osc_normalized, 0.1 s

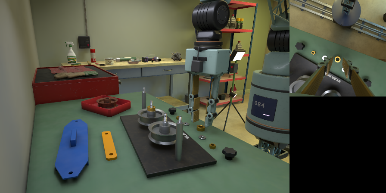R 644 89 50, 0 0 -100, -22 98 0, 44. Camera 1119 573 314, -43 -86 -28, -89 45 0

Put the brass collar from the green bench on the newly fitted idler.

[-0.001, 0.000, -0.013, 0.000, 0.000, 0.000, 0.51]
